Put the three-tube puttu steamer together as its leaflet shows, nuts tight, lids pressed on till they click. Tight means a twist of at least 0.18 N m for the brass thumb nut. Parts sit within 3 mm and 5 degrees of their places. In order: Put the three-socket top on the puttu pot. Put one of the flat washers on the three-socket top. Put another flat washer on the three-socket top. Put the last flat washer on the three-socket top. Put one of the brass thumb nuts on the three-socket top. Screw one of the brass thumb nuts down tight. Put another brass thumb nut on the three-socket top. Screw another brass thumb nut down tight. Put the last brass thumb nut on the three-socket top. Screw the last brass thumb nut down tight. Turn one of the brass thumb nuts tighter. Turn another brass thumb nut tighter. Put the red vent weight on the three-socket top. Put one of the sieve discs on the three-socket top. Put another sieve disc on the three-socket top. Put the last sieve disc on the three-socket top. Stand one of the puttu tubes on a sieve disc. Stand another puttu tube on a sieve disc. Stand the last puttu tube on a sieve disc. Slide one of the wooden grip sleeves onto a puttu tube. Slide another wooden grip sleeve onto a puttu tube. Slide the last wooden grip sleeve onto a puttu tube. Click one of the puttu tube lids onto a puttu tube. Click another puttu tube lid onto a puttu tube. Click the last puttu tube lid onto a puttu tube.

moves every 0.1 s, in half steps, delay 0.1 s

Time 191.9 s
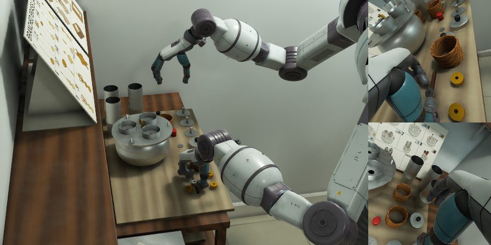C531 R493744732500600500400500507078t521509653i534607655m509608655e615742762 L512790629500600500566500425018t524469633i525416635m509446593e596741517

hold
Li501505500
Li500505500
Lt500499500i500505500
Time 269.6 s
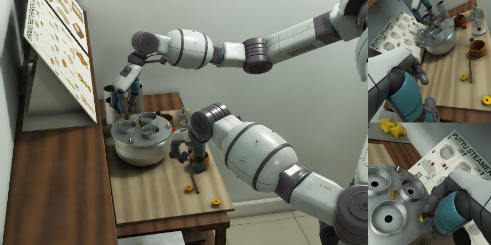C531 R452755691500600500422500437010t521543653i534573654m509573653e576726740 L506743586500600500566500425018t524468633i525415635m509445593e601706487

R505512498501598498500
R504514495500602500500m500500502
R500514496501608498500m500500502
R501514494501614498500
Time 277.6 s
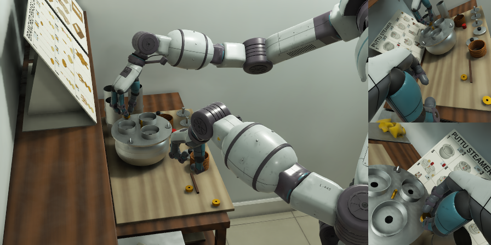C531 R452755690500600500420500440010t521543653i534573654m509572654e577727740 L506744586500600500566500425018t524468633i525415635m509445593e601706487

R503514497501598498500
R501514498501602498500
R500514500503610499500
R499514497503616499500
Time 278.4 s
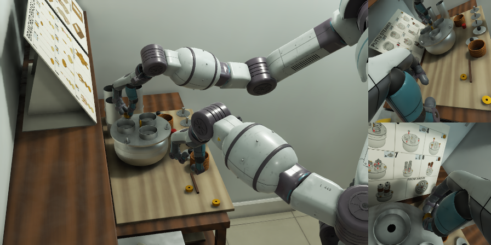C531 R452754689500600499433501574011t521543653i534573654m509574654e571734712 L506744586500600500566500425018t524468633i525415635m509445593e601706487

R502506501503508499500
hold
Rm500499501
Rt500497500i500503500m500503500
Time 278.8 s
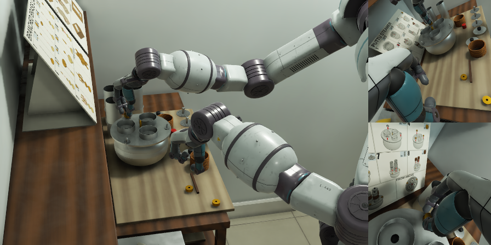C531 R452754689500600500439500579010t521543653i534573654m509574655e570734711 L506743586500600500566500425018t524468633i525415635m509445593e601706487

Rt500493500i500506500m500507500
Rt500490500i500509500m500512500
Ri500508500m500514501
Rm500513502
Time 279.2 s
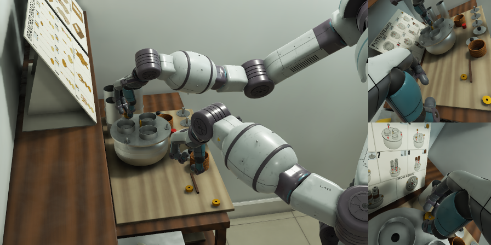C531 R452755689500600500439500579025t521535653i534581654m509579653e571734711 L506743586500600500566500425018t524468633i525415635m509445593e601706486

Rt501498500m500510502
Rm500499500
Rm500495499
R501492498 L502502490
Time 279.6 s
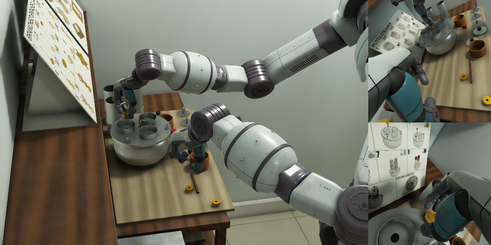C531 R452755689500600500439500579034t522532653i534584654m509588655e571734711 L506743586500600500566500425018t524468633i525415635m509445593e601706486

R503474499 L506502472
R509456489500496500500m500499500e492488507 L511502452
R526444472500488500500 L516502441
R547452449500476500500 L516502441
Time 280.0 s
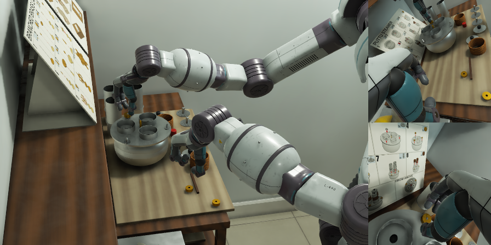C531 R453749688500600500438500578032t522532653i534584654m509585654e570732712 L507743580500600500566500425018t524468633i525415635m509445593e607700482

R566472427500462500500 L511502452
R579494413501452498500e536536523 L507502470
R584512407501446498500e534524546 L504502486
R585518405499444497500e534520546
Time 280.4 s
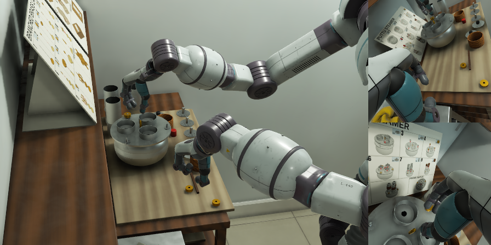C531 R466744673499600501419499559032t522532653i534584654m509584654e576738717 L509744571500600500566501425018t524468633i525415635m509445593e612695478

R587522406497444497500e537526530
R589524402497446497500e538532513
R589524402497446497500e535530510
R587522401498444499500
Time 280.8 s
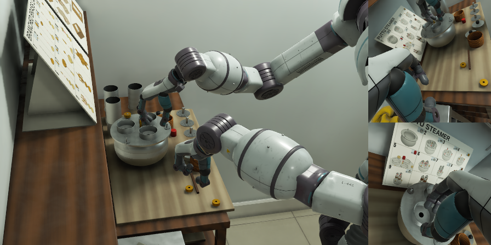C531 R484748654499600501403499524032t522532653i534584654m509584654e583743722 L509744571500600500566500425018t524468633i525415635m509445593e612695478

R588522404496444498500
R588524404497446497500
R588522404497446497500
R586522403499444497500e514512498
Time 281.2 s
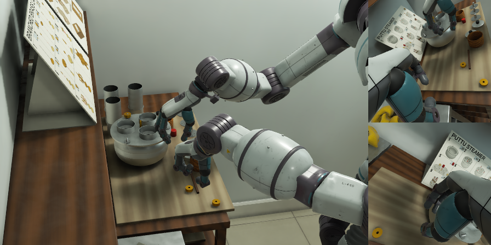C531 R501752634500600501401500486032t522532653i534584654m509584654e588748721 L509744571500600500566500425018t524468633i525415635m509445593e612695478

R586524403498444499500e511510496
R585530405498446499500e510510493
R584544408497446497500
R574558420497448497500
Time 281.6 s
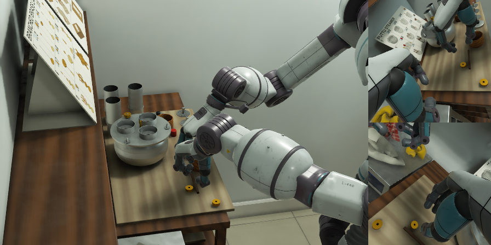C531 R518757615499600501413500451032t522532653i534584654m509584654e590750720 L509744571500600500566500425018t524468633i525415635m509445593e612695478

R559578434497454497500
R540586455496468498500
R522584475498484499500
R511570490
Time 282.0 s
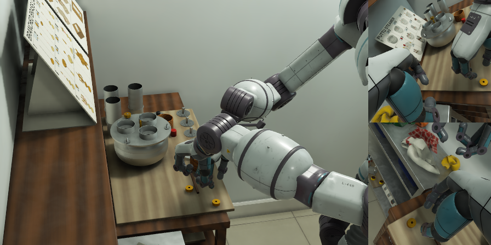C531 R529772603500600501430500429032t522532653i534584654m509584654e595753719 L509744571500600500566500425018t524468633i525415635m509445593e612695478

R504552495
R503534499498500499500
hold
hold
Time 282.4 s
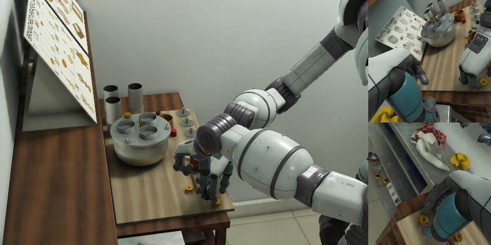C531 R530781602500600501431500428032t522532653i534584654m509584654e598755719 L509744571500600500566500425018t524468633i525415635m509445593e612695478

hold
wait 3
R499500497
hold
hold
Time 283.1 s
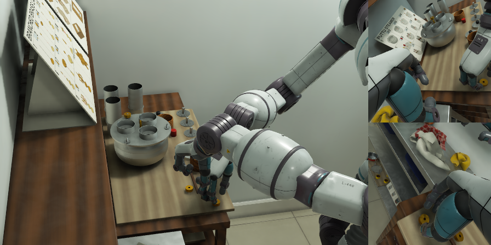C531 R529781602500600500431500428032t522532653i534584654m509584654e598755719 L509744571500600500566500425018t524468633i525415635m509445593e612695478

hold
R499514502
R501528503
R501534503
